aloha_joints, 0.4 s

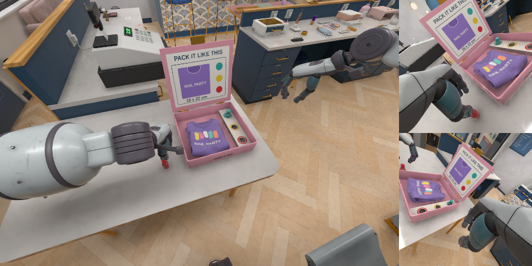R joints 105 100 -87 111 104 -50 -25, 545 -565 213, 0 0 -100, 87 50 0, 25, tips 21 35 154, 30 81 155, 6 81 154. L joints 97 40 -92 135 34 -82 80, 530 -12 118, 1 0 -100, -95 32 -1, 36, tips 21 -30 153, 30 -86 154, 6 -86 155. Torso joints 467. Base. Head -20 52. Camera 193 -26 620, 58 -21 -79, -34 -94 0
[1.685, 0.690, -1.612, 2.359, 0.590, -1.437, 1.393, 0.30, 0.021, -0.030, 0.153, 0.030, -0.086, 0.154, 0.006, -0.086, 0.155, 1.834, 1.744, -1.510, 1.934, 1.820, -0.870, -0.437, 0.21, 0.021, 0.035, 0.154, 0.030, 0.081, 0.155, 0.006, 0.081, 0.154, 0.467, 0.000, 0.000, 0.000, -0.349, 0.906]

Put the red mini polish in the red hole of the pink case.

[1.666, 0.732, -1.636, 2.368, 0.565, -1.392, 1.367, 0.30, 0.022, -0.030, 0.153, 0.030, -0.086, 0.154, 0.006, -0.087, 0.155, 1.832, 1.743, -1.512, 1.933, 1.819, -0.868, -0.437, 0.21, 0.022, 0.035, 0.154, 0.030, 0.081, 0.155, 0.006, 0.080, 0.155, 0.468, 0.000, 0.000, 0.000, -0.347, 0.907]
